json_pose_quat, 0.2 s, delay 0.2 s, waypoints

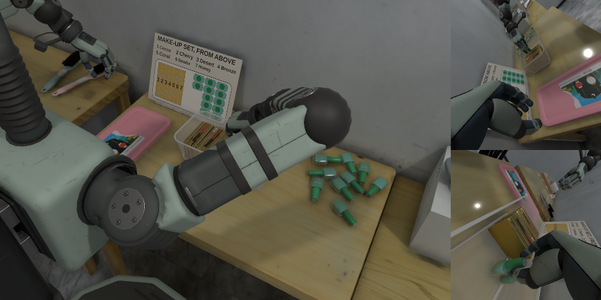R 484 -115 71, 15 8 -99, -6 100 7, 11, tips 13 23 104, 13 57 105, 5 37 57, -8 34 51. L 399 282 174, 1 0 -100, -47 88 -1, 23, tips 12 -22 104, 18 -57 105, 4 -57 106, -11 -57 102. Base. Camera -146 -520 795, 57 41 -71, 57 -82 -1
{"right": {"position": [0.484, -0.115, 0.071], "rotation": [0.078, -0.025, 0.996, 0.037], "gripper": 0.011, "thumb": [0.013, 0.023, 0.104], "index": [0.013, 0.057, 0.105], "middle": [0.005, 0.037, 0.057], "ring": [-0.008, 0.034, 0.051]}, "left": {"position": [0.399, 0.282, 0.174], "rotation": [0.004, -0.242, 0.970, -0.003], "gripper": 0.023, "thumb": [0.012, -0.022, 0.104], "index": [0.018, -0.057, 0.105], "middle": [0.004, -0.057, 0.106], "ring": [-0.011, -0.057, 0.102]}, "base": [0.000, 0.000, 0.000]}

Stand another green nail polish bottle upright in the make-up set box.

{"right": {"position": [0.492, -0.125, 0.108], "rotation": [0.077, 0.022, 0.996, 0.031], "gripper": 0.012, "index": [0.014, 0.056, 0.105], "middle": [0.005, 0.038, 0.061], "ring": [-0.008, 0.034, 0.055]}, "left": {"rotation": [0.004, -0.242, 0.970, -0.001], "thumb": [0.013, -0.021, 0.104], "middle": [0.005, -0.058, 0.106], "ring": [-0.011, -0.056, 0.102]}}
